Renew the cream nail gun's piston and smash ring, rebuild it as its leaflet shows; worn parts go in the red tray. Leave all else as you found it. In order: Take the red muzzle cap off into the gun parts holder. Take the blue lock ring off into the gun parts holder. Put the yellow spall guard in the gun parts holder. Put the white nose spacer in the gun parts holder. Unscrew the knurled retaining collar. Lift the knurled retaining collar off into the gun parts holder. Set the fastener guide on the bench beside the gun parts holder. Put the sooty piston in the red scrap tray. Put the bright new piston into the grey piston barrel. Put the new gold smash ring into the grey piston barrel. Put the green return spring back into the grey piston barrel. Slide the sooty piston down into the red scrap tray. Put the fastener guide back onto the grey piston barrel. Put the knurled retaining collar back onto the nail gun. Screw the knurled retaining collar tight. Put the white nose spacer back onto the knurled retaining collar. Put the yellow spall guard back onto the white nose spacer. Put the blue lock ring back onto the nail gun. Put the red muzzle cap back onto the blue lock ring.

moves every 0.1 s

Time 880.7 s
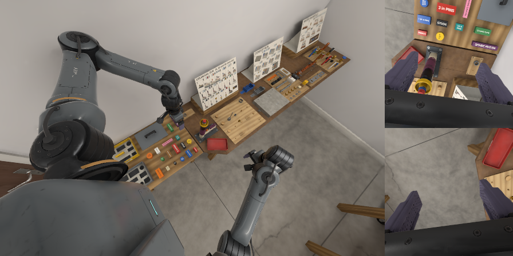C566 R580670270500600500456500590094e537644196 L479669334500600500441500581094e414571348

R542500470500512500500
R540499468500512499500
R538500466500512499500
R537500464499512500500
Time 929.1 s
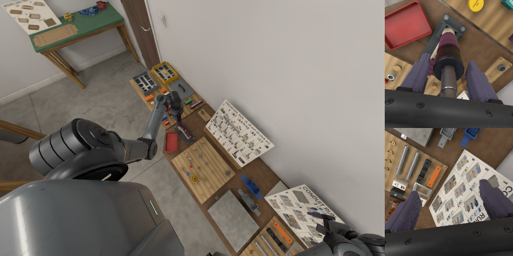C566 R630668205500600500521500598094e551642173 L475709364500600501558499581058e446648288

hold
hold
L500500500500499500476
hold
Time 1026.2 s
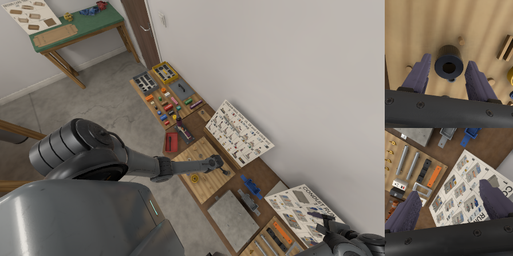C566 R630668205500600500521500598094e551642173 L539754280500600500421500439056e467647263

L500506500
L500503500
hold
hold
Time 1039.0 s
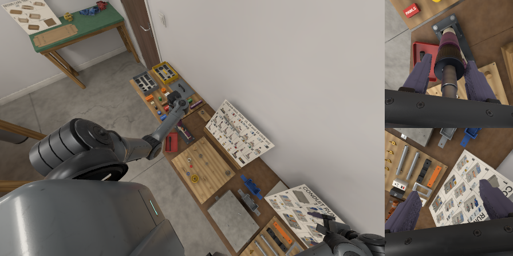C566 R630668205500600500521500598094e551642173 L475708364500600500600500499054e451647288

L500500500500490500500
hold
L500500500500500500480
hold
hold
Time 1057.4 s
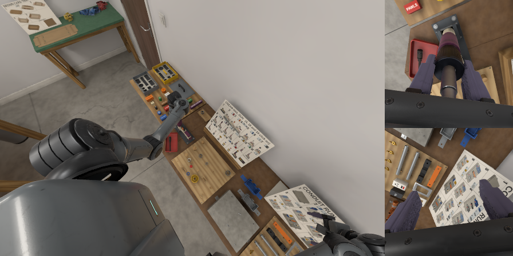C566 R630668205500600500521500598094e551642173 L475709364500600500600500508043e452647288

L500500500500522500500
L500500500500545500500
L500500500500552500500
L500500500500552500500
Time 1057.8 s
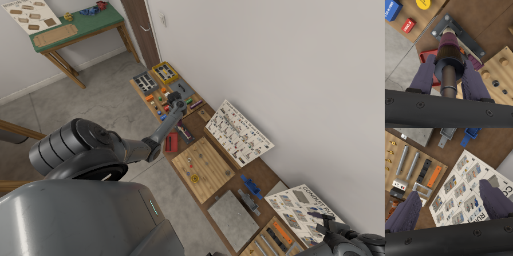C566 R630668205500600500521500598094e551642173 L475709364500600500590500456043e449648285

L500500500500552500500
L500500500500552500500
L500500500500552500500
L500500500500552500500
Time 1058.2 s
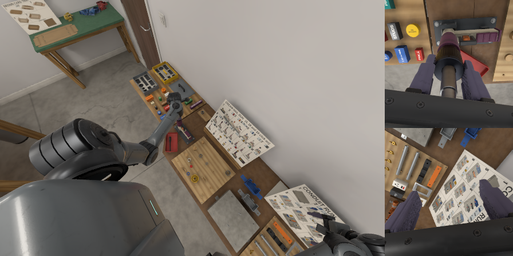C566 R630668205500600500521500598094e551642173 L475709364500600500530500405043e447649282

L500500500500552500500
L500500500500552500500
L500500500500552500500
L500500500500552500500
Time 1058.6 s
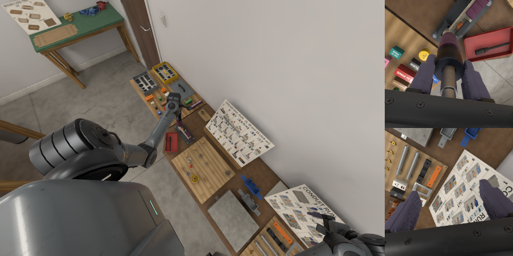C566 R630668205500600500521500598094e551642173 L475709364500600500452500412043e445650279

L500500500500552500500
L500500500500552500500
L500500500500551500500
L500500500500551500500
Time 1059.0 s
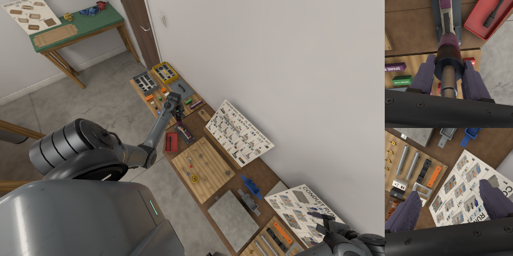C566 R630668205500600500521500598094e551642173 L475709364500600500407500464043e445650279

L500500500500552500500
L500500500500552500500
L500500500500552500500
L500500500500552500500
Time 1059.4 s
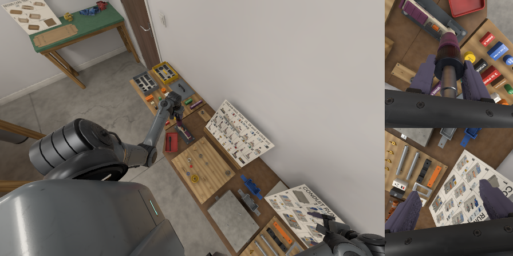C566 R630668205500600500521500598094e551642173 L475709364500600500409500542043e446650280

L500500500500552500500e502498512
L500500500500552500500
L500500500500552501500
L500500500500552501500
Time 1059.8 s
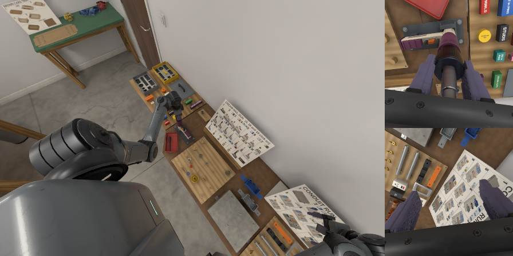C566 R630668205500600500521500598094e551642173 L475709364500600500477500597043e447649285

L500500500500552500500
L500500500500552500500
L500500500500552500500e499498506
L500500500500552500500e499500501
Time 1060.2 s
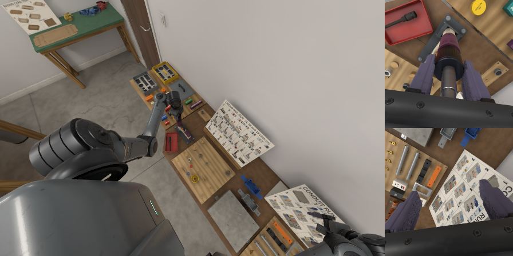C566 R630668205500600500521500598094e551642173 L475709364500600500552500585044e446647290

L501500499500553500500e499500501
L500500500500549500500e501500500
L500500500500531500500
L500500500500512500500
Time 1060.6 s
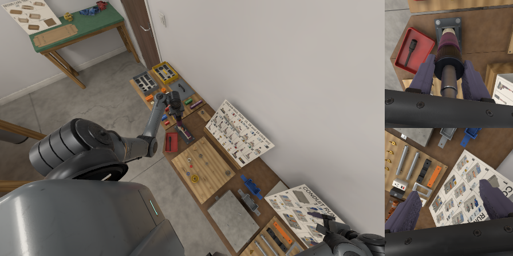C566 R630668205500600500521500598094e551642173 L475709364500600500592500538044e446647290

hold
hold
L500500500500501500515
hold
hold
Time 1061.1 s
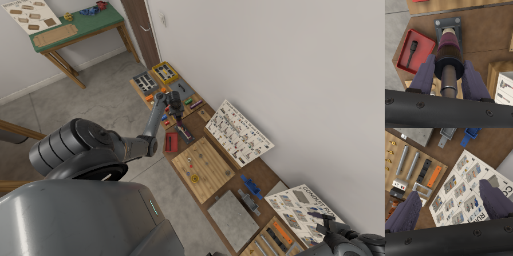C566 R630668205500600500521500598094e551642173 L475709364500600500594500534043e446647290

hold
hold
hold
L500500500500488500500
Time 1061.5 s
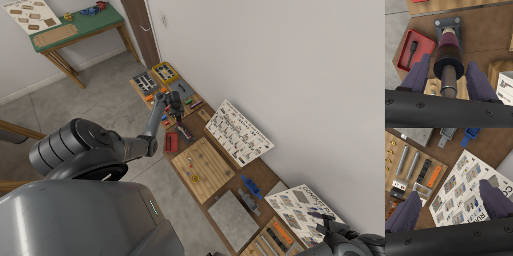C566 R630668205500600500521500598094e551642173 L475709364500600500593500536058e446647290

L500500500500467500500
L500501500500452500500
L500500500500447500500
L500500500500447500500
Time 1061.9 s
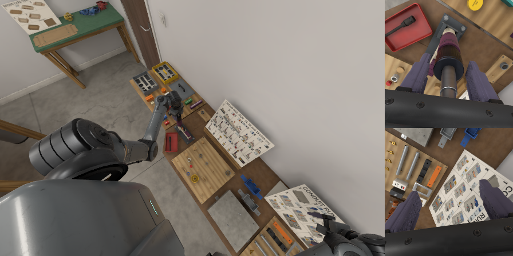C566 R630668205500600500521500598094e551642173 L475709364500600500546500589058e447648285

L500500500500448500500
L500500500500448500500
L500500500500448501500
L500500500500448501500
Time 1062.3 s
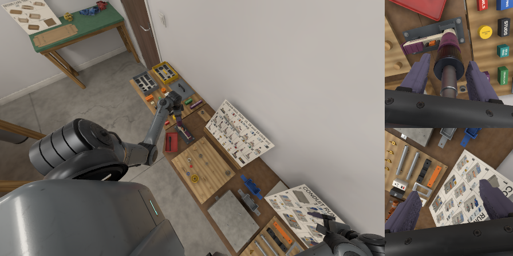C566 R630668205500600500521500598094e551642173 L475709364500600499468501595058e446649281

L500500500501448500500
L500500500501447500500
L500500500500447500500
L500500500500448500500
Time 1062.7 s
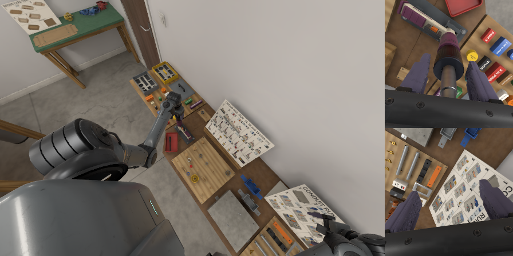C566 R630668205500600500521500598094e551642173 L475709364500600500414500550058e446650279

L500500500500448500500
L500500500500460500500
L500500500500481500500
hold
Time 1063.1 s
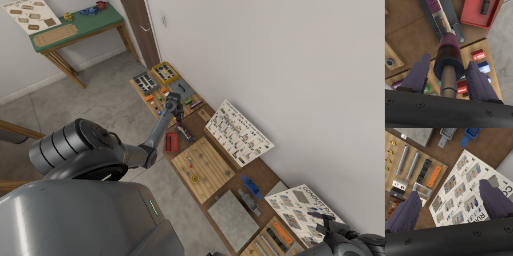C566 R630668205500600500521500598094e551642173 L475709364500600500400500495058e446650279

hold
hold
L500494500
L500488500
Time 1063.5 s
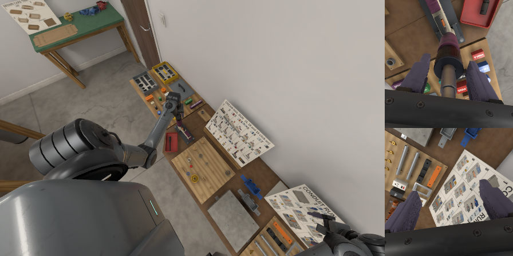C566 R630668205500600500521500598094e551642173 L475707364500600500400500496058e446650279

L500481500
L500475500
L500472501
L500472501
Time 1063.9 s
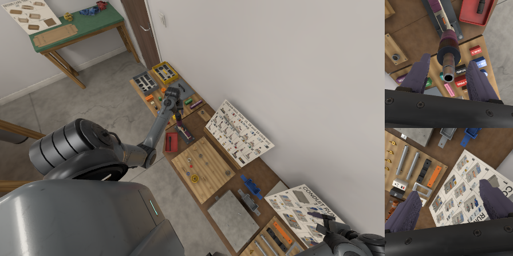C566 R630668205500600500521500598094e551642173 L475696364500600500400500496058e445650279

L500473500
L501474499500500500481
L502478493500497500500
L504484486499494500500
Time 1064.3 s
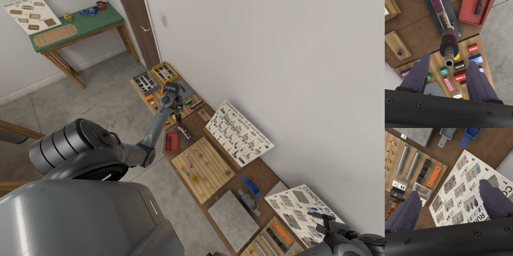C566 R630668205500600500521500598094e551642173 L476686362500600501400501493058e444650280

L507496476499493501500
L509508468500493501500
L510520463500493500500
L510529462500493499500
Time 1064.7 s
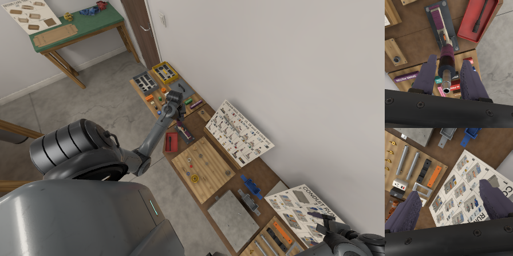C566 R630668205500600500521500598094e551642173 L480691348500600500402500482039e439651271

L510534463500493499500
L510535464500492500500
L510535466500493500500
L510536466500493500500
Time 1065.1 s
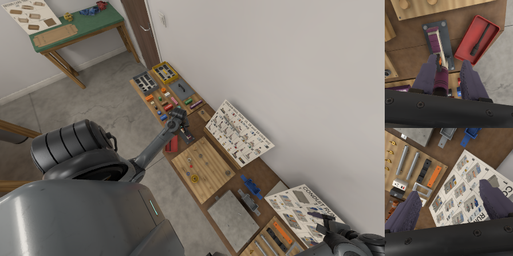C566 R630668205500600500521500598094e551642173 L484705334500600500404500472039e433650259

L510536465500493500500
L510536465500493500500
L509536466500493499500
L510535466500493499500
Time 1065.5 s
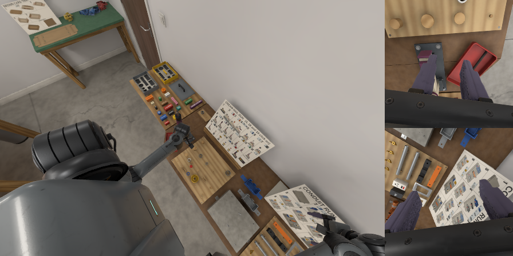C566 R630668205500600500521500598094e551642173 L488723317500600500408500460039e431649251

L510535465500493500500
L510536465500493500500
L509536466500493500500
L509536467500493500500
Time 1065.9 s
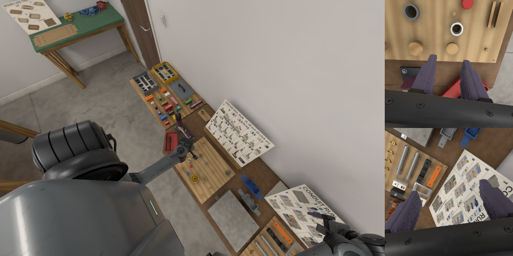C566 R630668205500600500521500598094e551642173 L493739302500600500413500450039e434648245

L508535472500493500500e511498492
L507532477500493500500e507500499
L504523486500493499500e505501502
L502515494500493499500e504501502
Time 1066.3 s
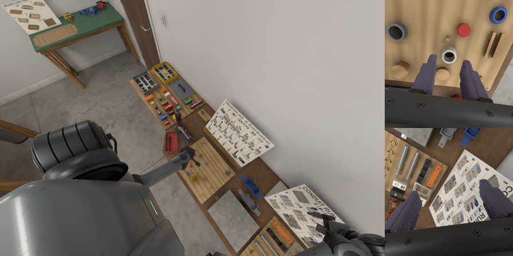C566 R630668205500600500521500598094e551642173 L495751293500600500419500441039e438648244

L500507499
L500502500500499500500
hold
hold
L500507500
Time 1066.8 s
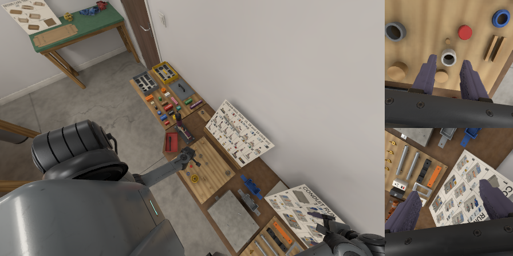C566 R630668205500600500521500598094e551642173 L495753293500600500420500439039e438648244

L500515500
L501517501
L500514501500500500477
L499510500
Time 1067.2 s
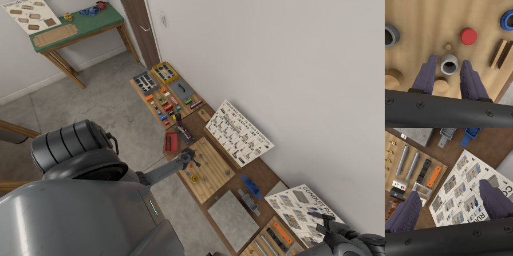C566 R630668205500600500521500598094e551642173 L495760293500600500421500439039e442649247

L500506500
L500503500
hold
hold
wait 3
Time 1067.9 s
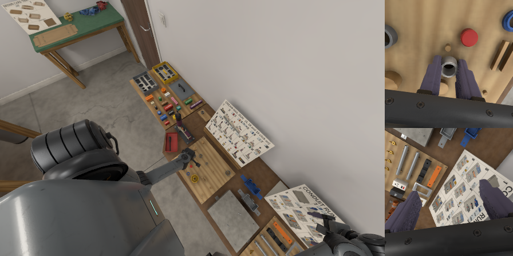C566 R630668205500600500521500598094e551642173 L495761293500600500420500439026e443649247

L500495500
L500488500
L500481499
L500475501
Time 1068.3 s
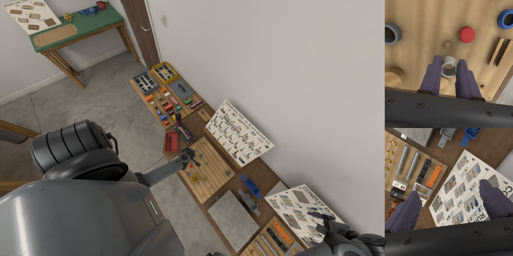C566 R630668205500600500521500598094e551642173 L495756293500600500420500439026e440649245

L498468508
L495463518
L492461526
L491460532
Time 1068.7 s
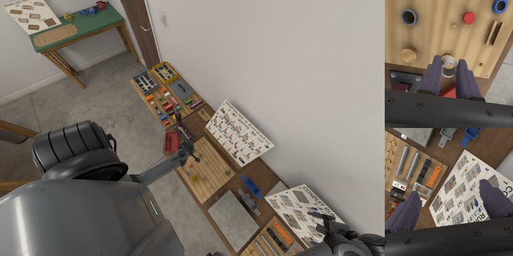C566 R630668205500600500521500598094e551642173 L493740300500600500420500439026e434648244

L490460536
L490460537
L489460538
L490461537
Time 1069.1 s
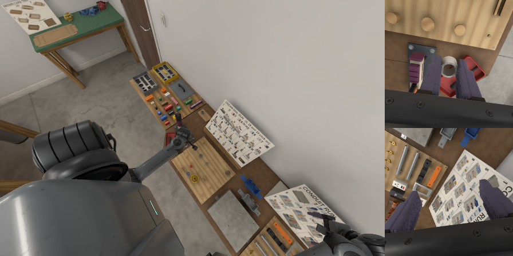C566 R630668205500600500521500598094e551642173 L489722316500600500420500439026e431649250

L490461537
L490461537
L490461537
L490461537
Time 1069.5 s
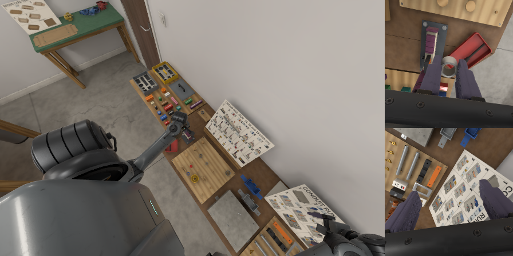C566 R630668205500600500521500598094e551642173 L485707330500600500420500439026e432650259

L490461537
L489462537e511501527
L489464538
L489468539
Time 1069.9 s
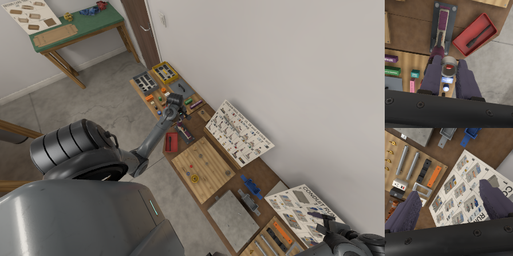C566 R630668205500600500521500598094e551642173 L480688349500600500420500439026e436651272

L489479539
L490492534
L494504523
L497510513
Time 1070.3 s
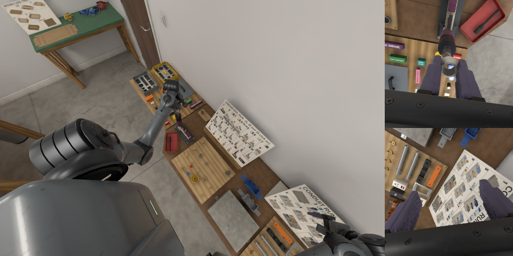C566 R630668205500600500521500598094e551642173 L476682362500600500420500439026e441649283

L498508505
hold
hold
hold
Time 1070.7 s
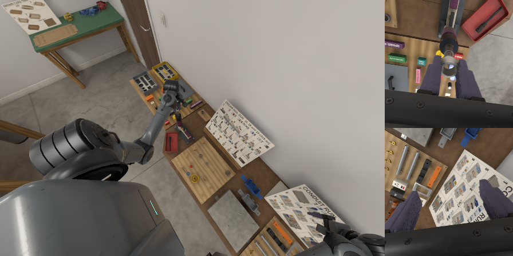C566 R630668205500600500521500598094e551642173 L475685364500600500420500439026e441649283

L501506499
L501512499
L500513499
L500511500
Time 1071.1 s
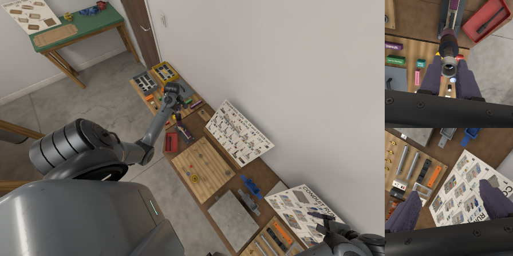C566 R630668205500600500521500598094e551642173 L475689364500600500420500439026e442649282

L500515500
L500521500
L500523500
L500522500
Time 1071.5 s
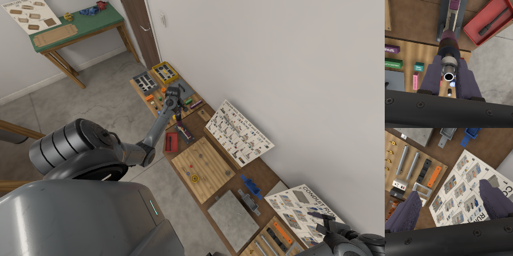C566 R630668205500600500521500598094e551642173 L475698364500600500420500439026e443650281

L500517500
L500511500
L500507500
L500505500
